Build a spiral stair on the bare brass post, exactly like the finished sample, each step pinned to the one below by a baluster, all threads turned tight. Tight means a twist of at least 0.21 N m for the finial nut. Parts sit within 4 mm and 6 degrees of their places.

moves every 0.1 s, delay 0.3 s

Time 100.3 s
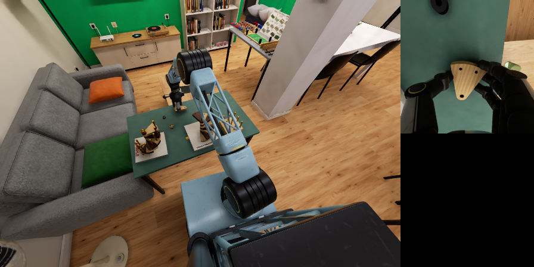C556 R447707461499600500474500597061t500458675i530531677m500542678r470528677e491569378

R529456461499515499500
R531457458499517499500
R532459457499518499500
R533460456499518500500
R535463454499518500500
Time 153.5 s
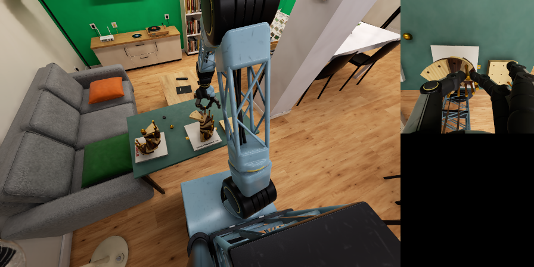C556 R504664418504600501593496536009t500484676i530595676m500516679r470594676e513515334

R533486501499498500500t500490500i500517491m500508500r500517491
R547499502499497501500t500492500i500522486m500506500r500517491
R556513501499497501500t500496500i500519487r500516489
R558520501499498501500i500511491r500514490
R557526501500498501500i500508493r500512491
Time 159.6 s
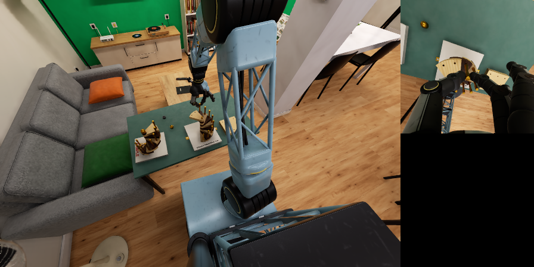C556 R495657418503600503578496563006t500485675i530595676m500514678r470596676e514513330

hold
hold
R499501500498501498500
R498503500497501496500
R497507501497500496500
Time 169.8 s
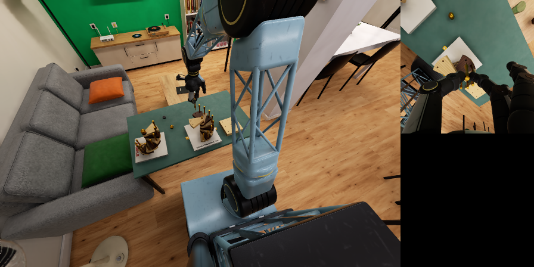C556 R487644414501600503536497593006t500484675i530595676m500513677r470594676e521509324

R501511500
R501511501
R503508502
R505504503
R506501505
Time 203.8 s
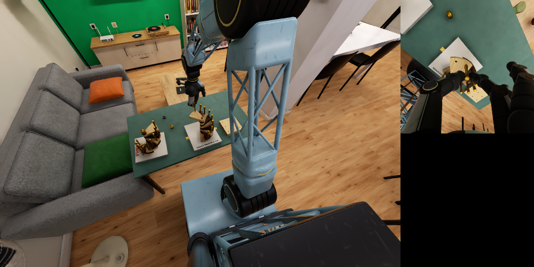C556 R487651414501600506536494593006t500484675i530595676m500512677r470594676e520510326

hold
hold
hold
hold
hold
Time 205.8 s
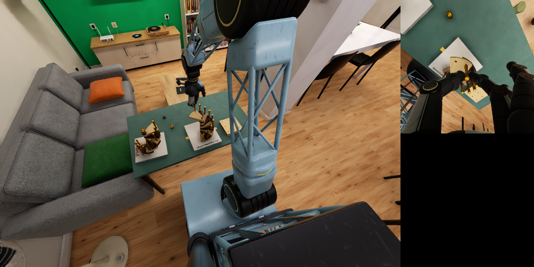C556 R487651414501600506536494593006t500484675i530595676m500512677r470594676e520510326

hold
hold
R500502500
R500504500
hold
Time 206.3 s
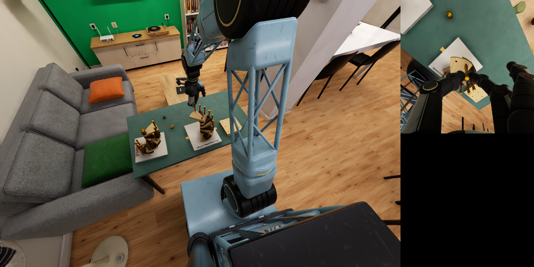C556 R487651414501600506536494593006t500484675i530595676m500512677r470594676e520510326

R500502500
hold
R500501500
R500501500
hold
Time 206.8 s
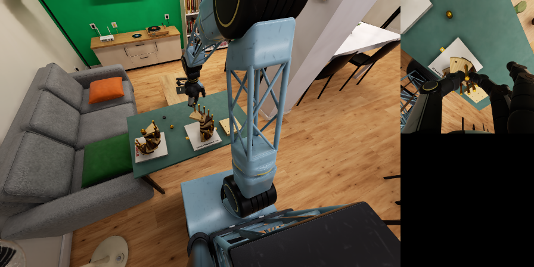C556 R487653414501600506536494593006t500484675i530595676m500512677r470594676e519511327

R501501500t500516493m500472485
R500501500
R500501500
hold
hold
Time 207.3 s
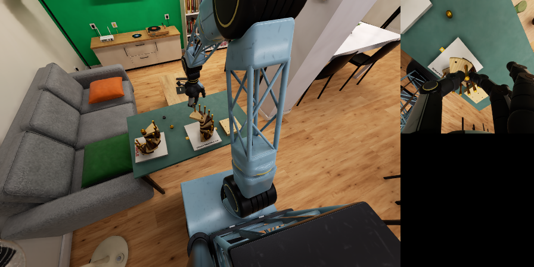C556 R487653414501600506536494593006t500484675i530595676m500512677r470594676e519511327

hold
hold
hold
hold
hold
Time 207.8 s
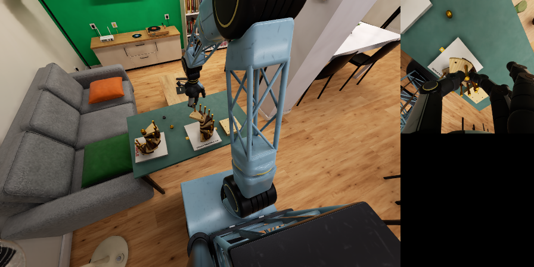C556 R487653414501600506536494593006t500484675i530595676m500512677r470594676e519511328

hold
hold
hold
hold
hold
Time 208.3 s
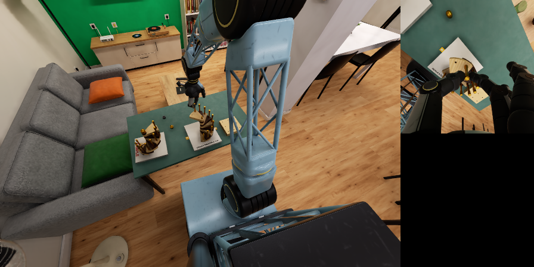C556 R487653414501600506536494593006t500484675i530595676m500512677r470594676e519511328

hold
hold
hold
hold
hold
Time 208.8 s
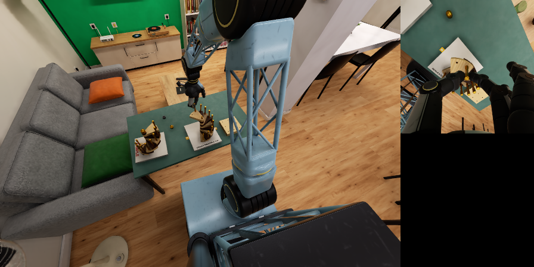C556 R487653414501600506536494593006t500483675i530595676m500512677r470594676e519511328

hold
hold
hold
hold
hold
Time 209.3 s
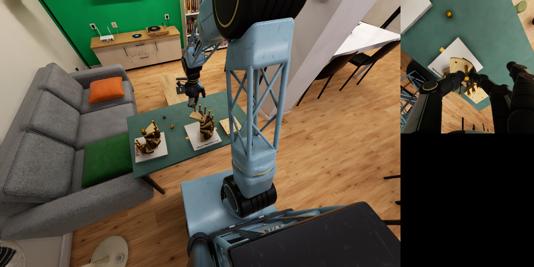C556 R487653414501600506536494593006t500483675i530595676m500512677r470594676e519511328

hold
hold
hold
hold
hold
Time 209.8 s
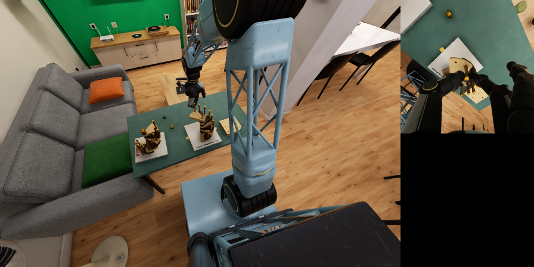C556 R487653414501600506536494593006t500483675i530595676m500512677r470594676e519511328

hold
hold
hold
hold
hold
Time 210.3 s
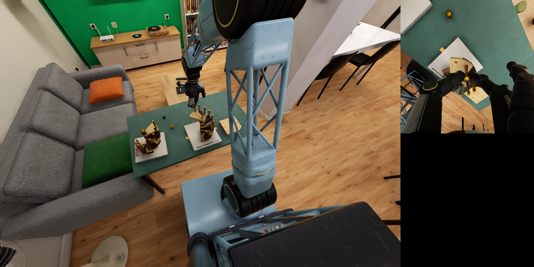C556 R487653414501600506536494593006t500483675i530595676m500512677r470594676e519511328

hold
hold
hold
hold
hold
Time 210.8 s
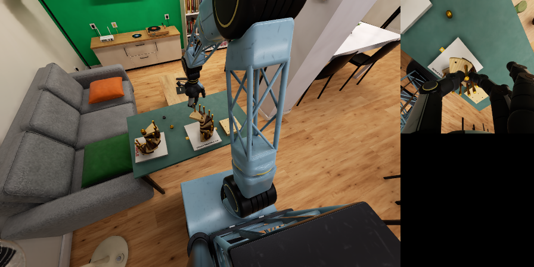C556 R487653414501600506536494593006t500483675i530595676m500512677r470594676e519511328

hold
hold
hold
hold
R500503500
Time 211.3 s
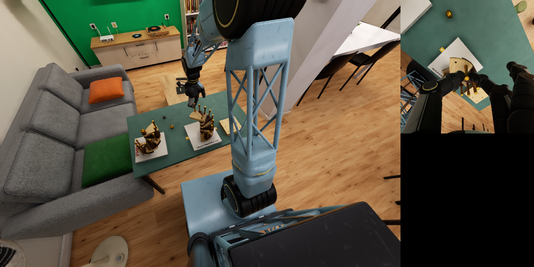C556 R487653414501600506536494593006t500483675i530595676m500512677r470594676e519511328

R500505500
hold
hold
hold
Rt500518492m500473486
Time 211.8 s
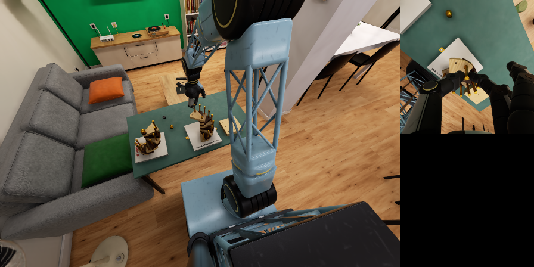C556 R487655414501600506536494593006t500483675i530595676m500512677r470594676e519511328

hold
hold
hold
hold
hold
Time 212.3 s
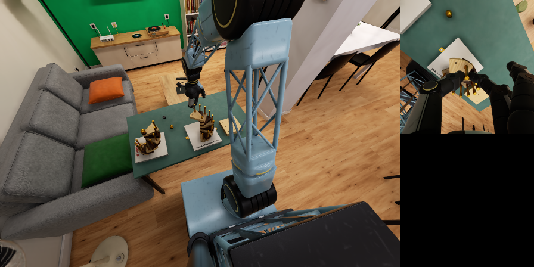C556 R487655414501600506536494593006t500483675i530595676m500512677r470594676e519511328

hold
hold
hold
hold
hold
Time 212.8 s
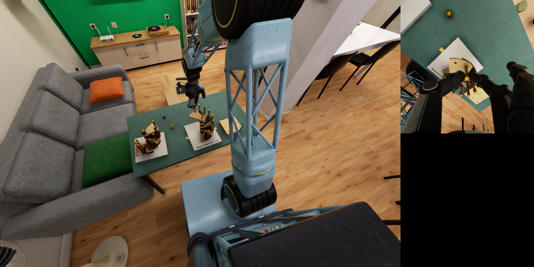C556 R487655414501600506536494593006t500483675i530595676m500512677r470594676e519511328

hold
hold
hold
hold
hold
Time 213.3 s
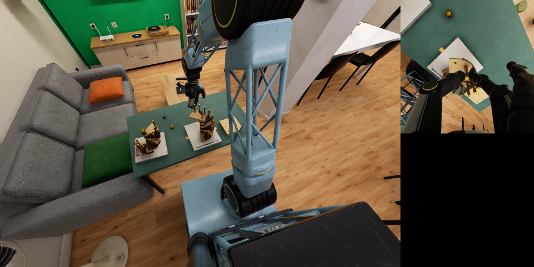C556 R487655414501600506536494593006t500483675i530595676m500512677r470594676e519511328

R500500499500499500500
R499500498500497500500
R498500498500496500500
R498500499500497500500
R499500499500497500500
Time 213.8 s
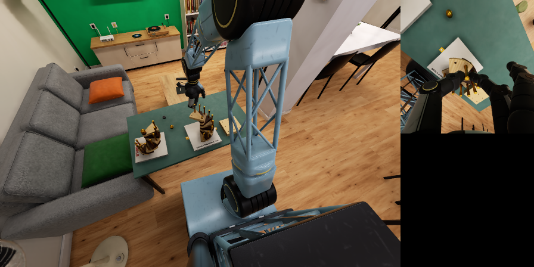C556 R487655414501600506535494594006t500483675i530595676m500512677r470594676e519511328

R499500498499497500500
R499500498500497500500
R498499498500497500500
R498500498500497500500
R498500499500497500500t500512495i500499501m500480491r500499500
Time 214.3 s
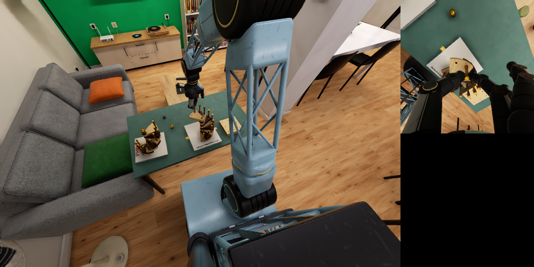C556 R486655413501600505529494596006t500483675i530595676m500512677r470594676e519511328

R499500498500496500500t500507497m500488495
R498500498500496500500
R498500498499497500500
R498500499499497500500r500501500
R499500499
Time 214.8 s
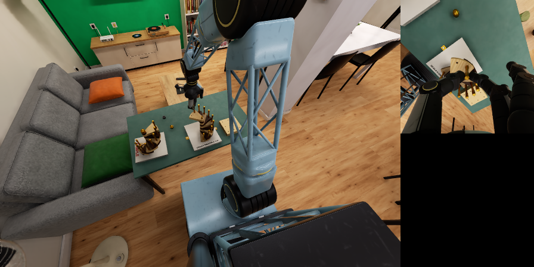C556 R485655412501600506523494597007t500483675i530594677m500513678r470593677e519511328

R500500499t500509497i500501499m500486494
Rt500508497m500487495
Rt500509497m500484494
Rt500508497m500487495
hold
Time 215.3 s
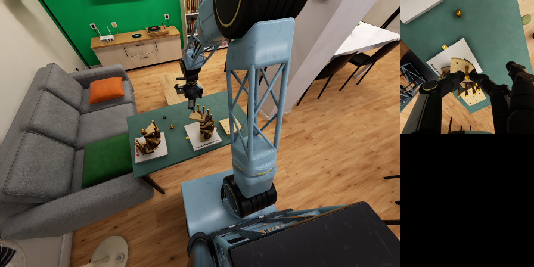C556 R484655412501600505520495598007t500483675i530594677m500513678r470594676e519511328

Rt500510496m500484493
Rt500511496m500482492
Rt500508497i500499501m500487495
Rt500509496m500484493
Rt500508497m500486494
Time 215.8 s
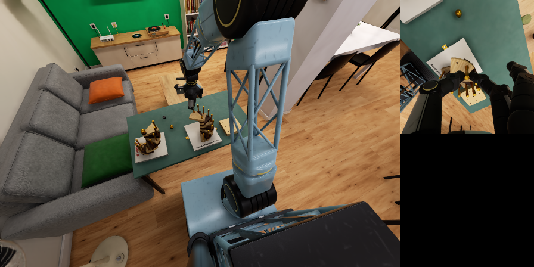C556 R484655412501600505520495598007t500483675i530595676m500513678r470594676e519511328

hold
Rt500507497m500487495
Rt500509497i500501499m500485494
Ri500500499
Rt500508497m500487495
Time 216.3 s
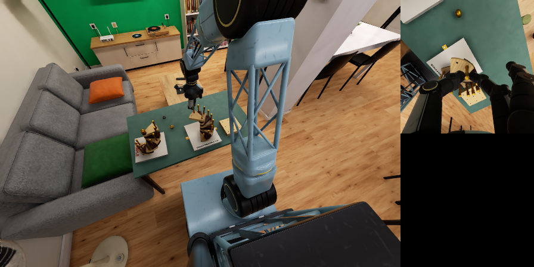C556 R484655412501600505520495598007t500483675i530594677m500513678r470594676e519511328

Rm500486494
Ri500501500
hold
R500500499500499500500
R499500499m500487495
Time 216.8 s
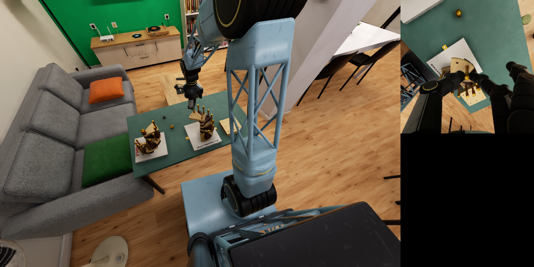C556 R484655412501600505520495598007t500483675i530594676m500513678r470594676e520511328

R499500499500498500500
R499501499500498500500
R499501499500498500500m500486494
R499501498500498500500t500510496m500483493
R499501498500498500500t500512495m500480491
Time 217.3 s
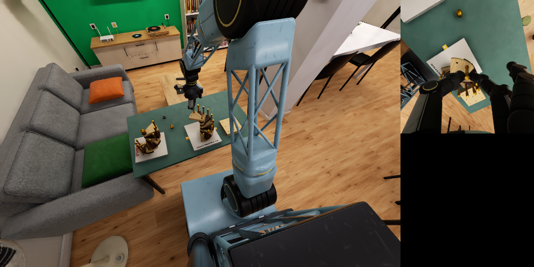C556 R484655412501600506518494598007t500483675i530595676m500513678r470594676e520511328

R499501499500498500500t500514494m500477489
R499501499t500515493m500474487
Rt500513494m500477489
Rt500515494m500475488
Rt500517493m500472486
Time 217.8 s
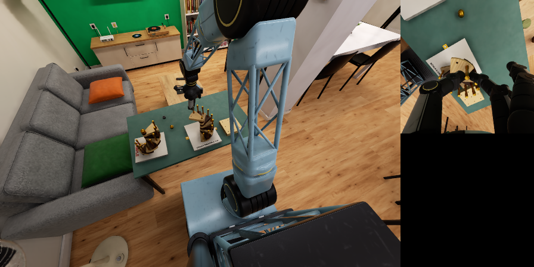C556 R484655411500600506514494599006t500484675i530595676m500513678r470594676e520511328

hold
hold
hold
Rt500514494i500499500m500475488
Rt500515493m500473487
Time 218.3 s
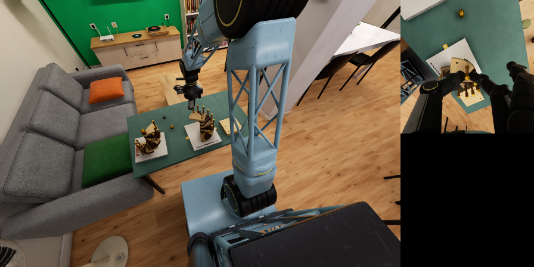C556 R484655411500600506514494599006t500484675i530595676m500513678r470594676e520511328

Rt500516493m500472486
Ri500501500
hold
hold
hold
hold
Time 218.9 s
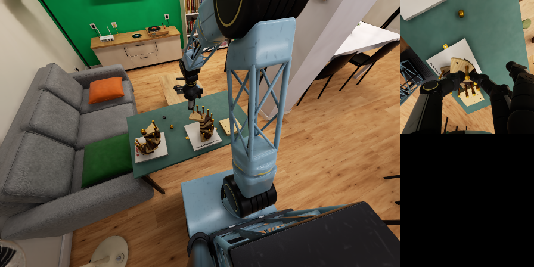C556 R484655411500600506514494599006t500484675i530594676m500513678r470594676e520511328

hold
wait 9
R500500500500501500500
hold
R500500500500501500500
R501500501
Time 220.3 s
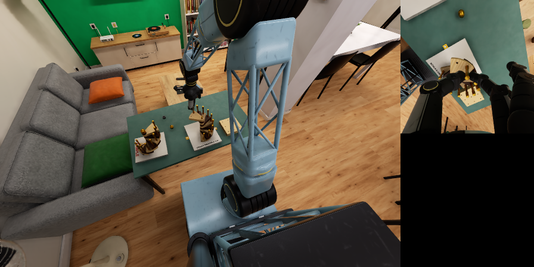C556 R484655411500600506514494599006t500484675i530595676m500513678r470594676e520511328

R501500501499502500500
Rt500514494i500499500m500475488
R500500500500501500500t500509497i500498501m500483493r500499500
R501500500500501500500t500506498m500487495
R501500501i500500501
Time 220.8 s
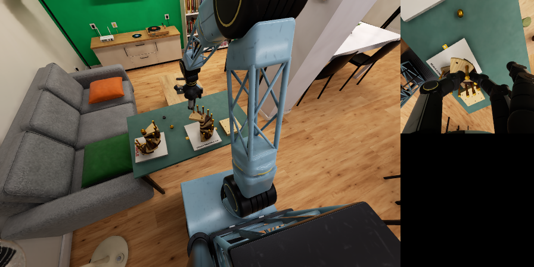C556 R484655411501600505517495598006t500484675i530595676m500513678r470594676e520511328

R501501501500501500500t500507497i500501500r500501500
R500501501500502500500
R500500500t500508497m500485494
R501500501500501500500t500510495m500483492
R501500501500501501500t500508497m500486494
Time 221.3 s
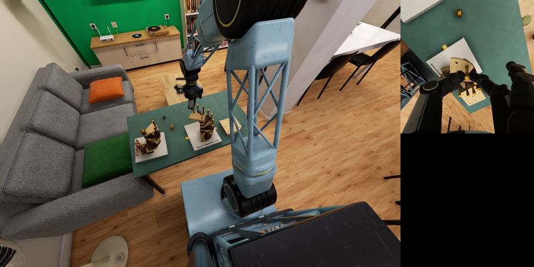C556 R484655412501600506519494598007t500483676i530594677m500513678r470594676e519511328

Rt500507497m500487495
R500500500500501500500
R501500500500502500500
hold
R501500501500501500500
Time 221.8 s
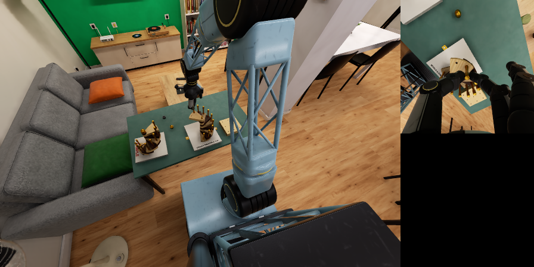C556 R485655412500600505521495598007t500483675i530594677m500513678r470595677e520511328

R500500501500501500500
hold
R501500501500501500500
hold
R500500500500501500500
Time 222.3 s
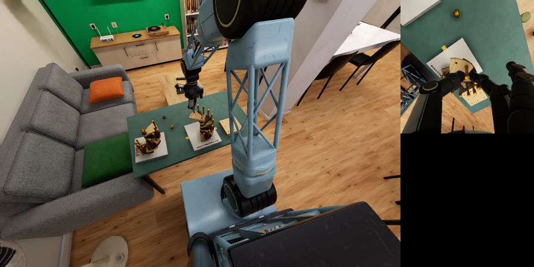C556 R485655412500600505523495597007t500483675i530594677m500513678r470595677e520511328

hold
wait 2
Rt500504499m500493498
R500501500500501500500t500499500m500499500
Rm500501500
R500499500t500499500
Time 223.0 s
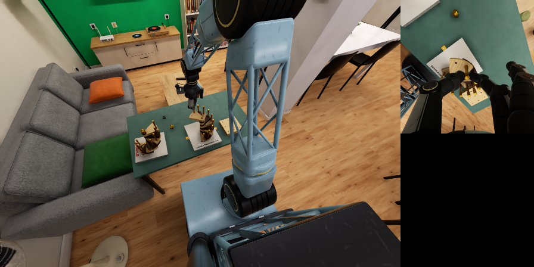C556 R485655413500600506524495597007t500483675i530594677m500513678r470595677e519511328

R500494500t500499500m500501500
R500488500500499500500t500499500
R500485500t500495499m500504499
R500486500t500496500
R501492500i500511494m500505500r500511494
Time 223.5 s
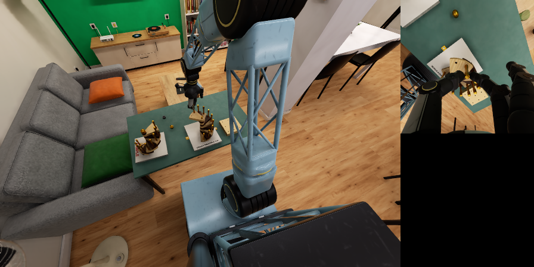C556 R485654413501600505525495597011t500481676i530594677m500515679r470595677e519511328

Ri500517491r500519490
R500500500i500523486r500524485
Rm500501500r500516489
R500498500t500501500i500515488m500498500r500512490
R501488500t500504500m500495500
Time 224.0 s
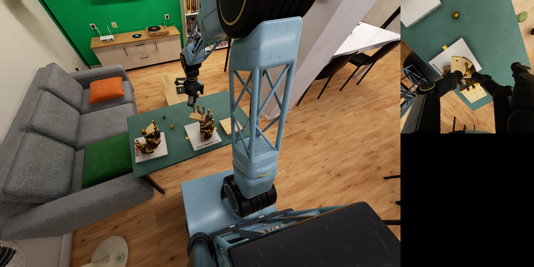C556 R485649413500600505525495597019t500478675i530606671m500520678r470608670e521509325

R502478500500502500500r500509492
R510478499500509500500t500504500m500495500
R520488499499518500500t500504501m500494500
R532504499498528500500t500504501
R539517499497535501500t500504500m500494500
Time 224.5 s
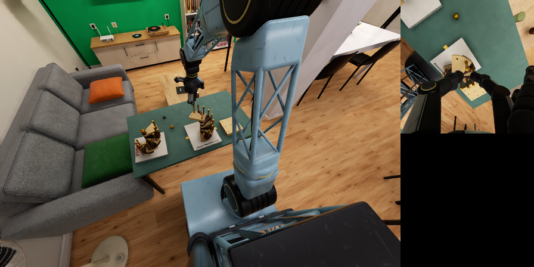C556 R486643413501600506527494596012t500481676i530624657m500516678r470621660e521508323

R542528499497538501500t500506500m500494500
R542534499498537501500t500506500
R538539499499533501500t500505500
R532543498499528501500t500503499m500495498
R519540499500517501500t500504498i500494505m500494497r500501499
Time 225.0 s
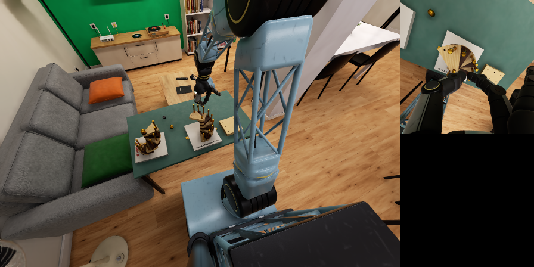C556 R503650412501600501574498567000t500486676i530625657m500509679r470620661e523508323

R507534499t500503498i500493506r500500499
R501524499t500504498i500493506r500499501
R501517499500500499500i500493506m500494498r500499500
R501508499i500494504r500501499
Rt500503499i500496503m500495498r500500499
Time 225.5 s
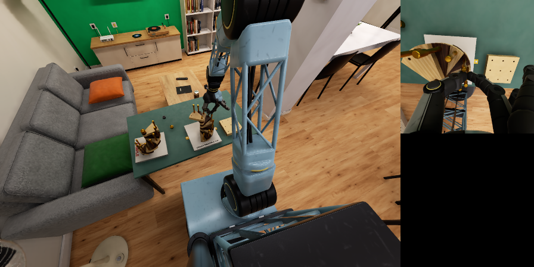C556 R514669412499600500592501539000t500488676i530620661m500508678r470618663e522514334

R501499498i500499501r500495503
Ri500497502r500494504
R501500499t500502499i500498501r500495504
R501500499i500501499
R501500499i500499500m500496498r500498501
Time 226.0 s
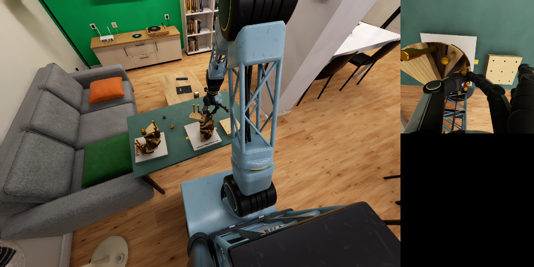C556 R515672411500600499592500539000t500488676i530615665m500508678r470615665e521515337

R501500499
R501500499
R501500499
R501500499
R501500498
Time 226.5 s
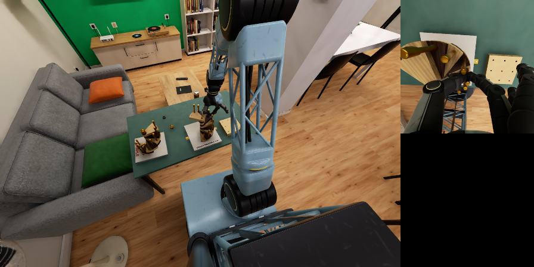C556 R515672410500600500592500539000t500488676i530611668m500508678r470610668e522515337

hold
R501499499
R501500499
R501500498
Rt500502498m500495498
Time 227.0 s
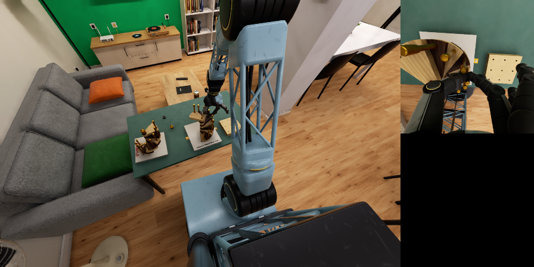C556 R516672410500600500592500539000t500488676i530610668m500508678r470610668e522515336

Rt500507496m500488494
R501500499t500508496i500495503m500486494r500495503
R501500498i500492505m500487494r500493504
Rt500508497i500492505m500486494r500493504
R501500498i500492505r500493504
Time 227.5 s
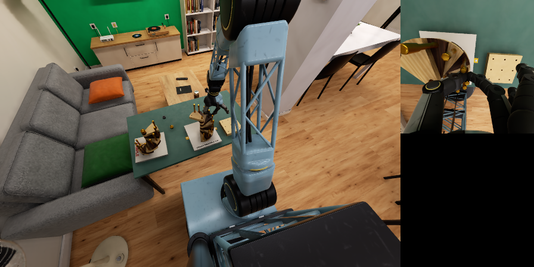C556 R516672409500600500592500539000t500488675i530610668m500507678r470610668e522515336

Ri500492504m500486494r500494503
Rt500509497m500485494r500494503
Ri500495502r500494503
hold
Rt500510496m500484493r500497502
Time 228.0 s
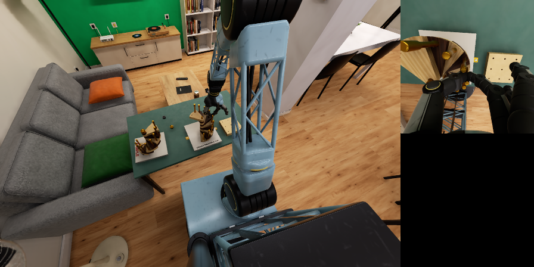C556 R516672409500600500592500539000t500488675i530599675m500506678r470600673e522514336

R500500500m500484492
R500500500500499500500t500511496m500483492r500499501
R500500501
R499500501500498500500t500511495m500482491
Rt500512495
Rt500509496i500499501m500487493r500499500
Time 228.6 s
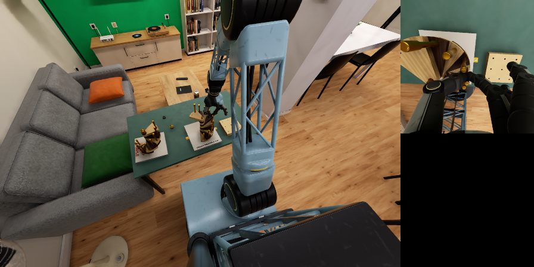C556 R516672409500600500592500539000t500489676i530595676m500506678r470595676e522514336

R500499501500499500500m500487494
R500499501500498500500r500500499
R500499501r500501500
R499497500t500510496m500485493
R499490500t500512495i500500499m500482491
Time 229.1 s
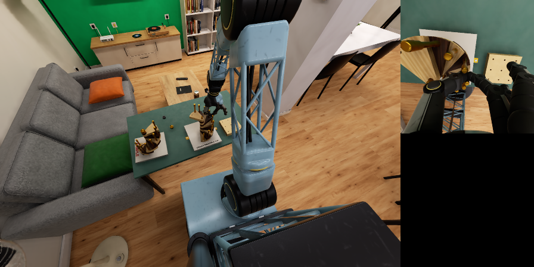C556 R516672409500600500591500541000t500489676i530595676m500507678r470594677e522515336

R500483500t500513494m500479489
R500478500t500515493m500477487
R500478500t500517492i500501500m500474486e508491486
R500485500t500518491m500472484e507494491
Rt500513494i500493503m500479489r500494502e503498497
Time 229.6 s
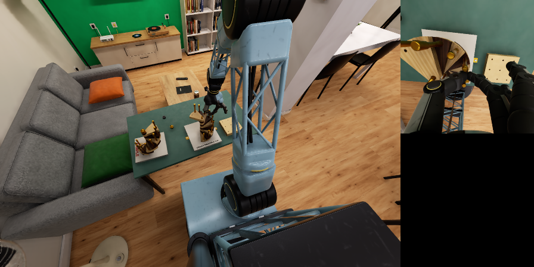C556 R516669409500600500591500542000t500489676i530594676m500507678r470595676e523513333

Rt500506496i500491504m500488494r500491503
Rt500500499i500492503m500497498r500493503
R500497500t500500499i500501499m500498499r500501500
R499485501t500495500i500512495m500505500r500512495
R495472502t500485500i500525487m500517500r500524487
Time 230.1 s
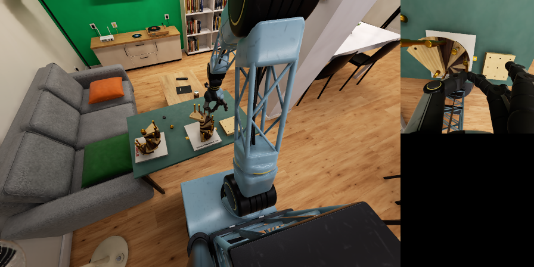C556 R516663409500600500591500542000t500489676i530590678m500507678r470591678e525511330

R484461504t500479500i500530483m500524500r500532480
R471459508t500481500i500518489m500521500
R455469514500501500500i500515489r500516488
R444484517t500495500i500509493
R438500519m500501500
